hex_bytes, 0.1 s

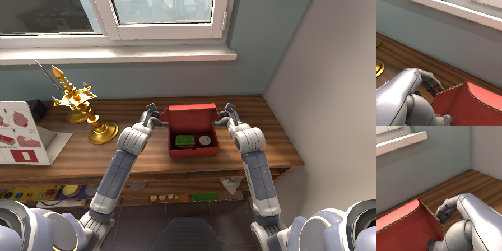R 130 464 424, -56 65 51, 67 0 74, 37, tips 15 22 124, 23 74 125, 6 73 125, -10 40 65, -22 40 57. L -115 463 420, 56 65 52, 69 -1 -73, 41, tips 15 -19 125, 23 -76 124, 6 -75 126, -10 -40 66, -21 -39 59. Base. Head 0 50. Camera 632, 0 77 64, 100 0 0

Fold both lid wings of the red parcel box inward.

7EE82F7E68B87FE7669018008008008008008008008008008018018118008008007EE7D17EA7487FE899902800800800800800800800800800800800800800800800800800800800800
